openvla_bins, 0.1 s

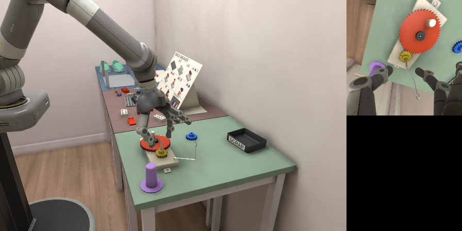R -47 75 886, 20 94 29, 70 -34 63, 58, tips 0 -42 176, 30 124 157, 0 39 178, -30 124 157. Base. Camera 535, 0 -91 -41

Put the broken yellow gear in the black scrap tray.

128 130 131 126 129 126 98 128 128 128 128 128 128 128 128 128 128 128 128 128 128 128
